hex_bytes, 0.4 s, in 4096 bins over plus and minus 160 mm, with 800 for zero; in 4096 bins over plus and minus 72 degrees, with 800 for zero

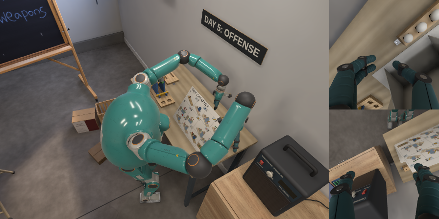R 302 775 522, 0 100 0, -9 0 100, 126, tips 0 -75 146, 12 74 147, -12 74 147. L 365 1050 966, -1 100 0, -30 -1 -95, 36, tips 0 27 145, 12 -26 146, -12 -26 146. Base. Camera 1204, 0 75 66, 100 1 0

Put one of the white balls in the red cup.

800800800800800800000800800800800800800800800800A0DB52932800800800B4F800800800800800800800800800800800800
